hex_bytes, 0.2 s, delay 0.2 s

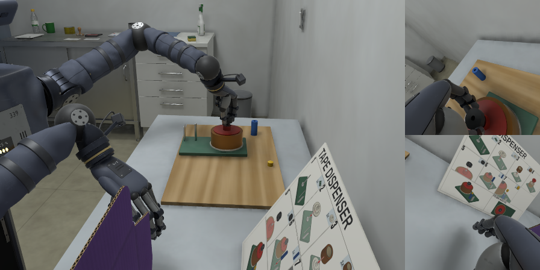R -139 438 590, 0 100 0, 90 0 -43, 96, tips 15 -12 123, 21 106 124, 4 106 125, -13 107 122, -28 104 102. L 82 433 1132, 0 100 0, -53 0 -85, 28, tips 15 -25 124, 23 -68 125, 6 -68 125, -10 -43 56, -22 -41 51. Base. Camera 556, 0 40 92, 100 1 0

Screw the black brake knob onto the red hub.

8008008008008008000008008008008008008008008008008008008008008008007FE7F9806800800800DD5800800800800800800800800800800800800800800800800800800
